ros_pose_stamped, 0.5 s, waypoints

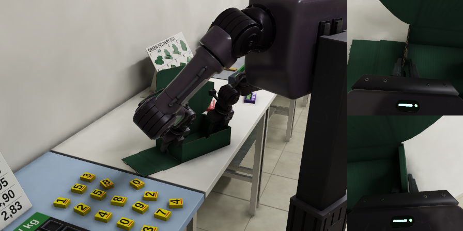R 465 -102 21, 39 -1 -92, -3 -100 0, 17. L 469 142 26, 52 -2 -85, -3 -100 0, 18. Base. Camera -626 982 783, 71 -57 -41, -62 -78 0
right_pose: {position: {x: 0.4652, y: -0.1023, z: 0.0211}, orientation: {x: 0.979, y: -0.016, z: 0.201, w: 0.001}}
right_gripper: {position: 0.0168}
left_pose: {position: {x: 0.4685, y: 0.1421, z: 0.0257}, orientation: {x: 0.962, y: -0.013, z: 0.273, w: 0.006}}
left_gripper: {position: 0.0178}
base: {forward: 0.0000, left: 0.0000, turn_left: 0.000}

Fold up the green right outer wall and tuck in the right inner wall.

right_pose: {position: {x: 0.4670, y: -0.1024, z: 0.0129}, orientation: {x: 0.977, y: -0.017, z: 0.214, w: 0.004}}
left_pose: {position: {x: 0.4449, y: 0.1568, z: 0.0828}, orientation: {x: 0.965, y: -0.013, z: 0.261, w: 0.005}}
left_gripper: {position: 0.0436}
base: {forward: 0.0001, left: -0.0001, turn_left: 0.000}
